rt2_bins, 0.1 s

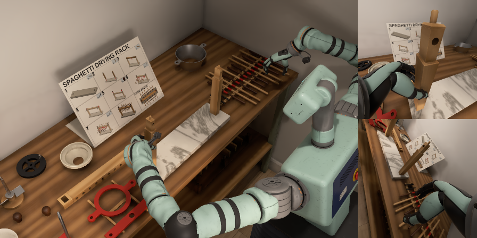R 438 -333 206, 0 0 -100, 87 50 0, 54, tips 13 6 105, 18 73 106, 3 72 105. L 584 273 168, -8 -68 -73, -99 0 10, 31, tips 11 -19 106, 22 -61 105, 3 -63 105. Base. Camera -93 906 1250, 45 -53 -72, -76 -65 1

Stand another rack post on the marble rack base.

0 128 128 128 128 128 128 84 128 128 128 128 128 128 128 128 128 128 130 125 126 128 129 204 128 128 128 128 128 128 128 128 128 128 128 128
